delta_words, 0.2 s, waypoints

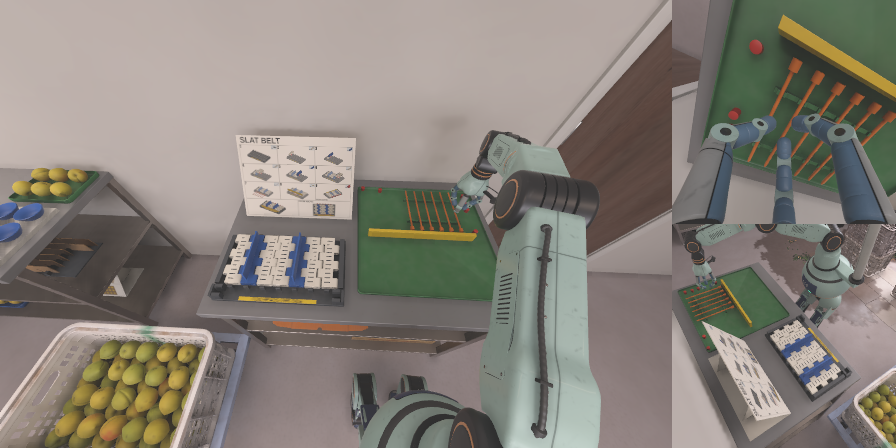R 455 619 555, -1 100 -1, -99 -1 13, 22, tips 0 -19 147, 17 9 146, -16 10 147. Base. Head 2 53. Camera 1498, 0 80 61, 100 0 0

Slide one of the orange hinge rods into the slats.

R right 9 down 17 away 6 ccw 4 open 1t500500500i500500501m500500500
